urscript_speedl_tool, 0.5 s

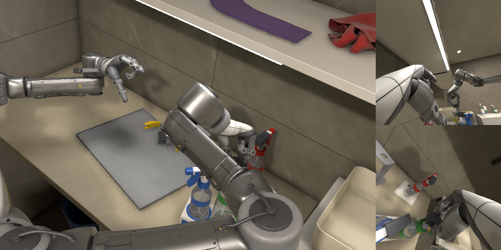R 204 701 724, 24 92 -31, 79 0 62, 16, tips 16 33 134, 27 64 135, 12 66 135, -11 47 60. L -102 668 1000, 54 27 -80, -46 89 -1, 74, tips 9 10 133, 16 -113 134, 7 -47 81, -11 -43 72. Base. Camera 976, 6 63 78, 99 -10 0

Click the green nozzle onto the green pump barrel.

speedl(in_tool([-0.003, -0.001, 0.001, -0.04, -0.02, 0.02]), a=5) # right
rq_move(253) # right
set_thumb([0.002, 0.000, 0.000]) # right
set_index([0.000, 0.000, 0.000]) # right
set_middle([0.000, 0.000, 0.000]) # right
set_ring([0.000, 0.000, 0.000]) # right
speedl(in_tool([0.000, 0.000, 0.000, 0.00, 0.00, 0.00]), a=5) # left
rq_move(72) # left
set_thumb([0.000, 0.000, 0.000]) # left
set_index([0.000, 0.000, 0.000]) # left
set_middle([0.000, 0.000, 0.000]) # left
set_ring([0.000, 0.000, 0.000]) # left
set_base([0.000, 0.000, 0.000])
